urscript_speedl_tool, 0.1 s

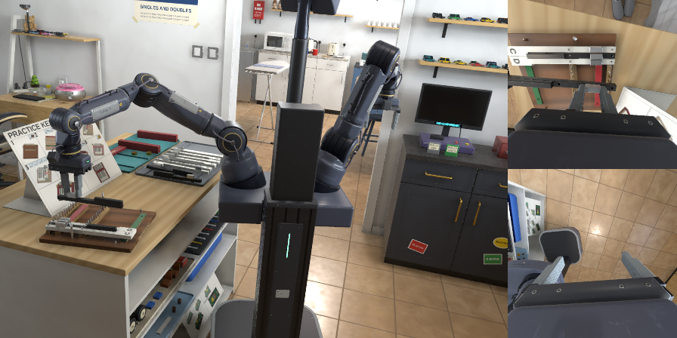R 563 435 1764, 0 100 0, 100 0 6, 110. L -506 571 1200, 1 100 1, -98 1 18, 27. Base. Camera 1544, 3 35 93, 100 -8 0

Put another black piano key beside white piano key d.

speedl(in_tool([-0.005, 0.000, -0.001, 0.00, 0.00, 0.00]), a=5) # right
rq_move(0) # right
speedl(in_tool([0.052, 0.018, 0.085, 0.03, 0.02, -0.20]), a=5) # left
rq_move(254) # left
set_base([0.000, 0.000, 0.00])
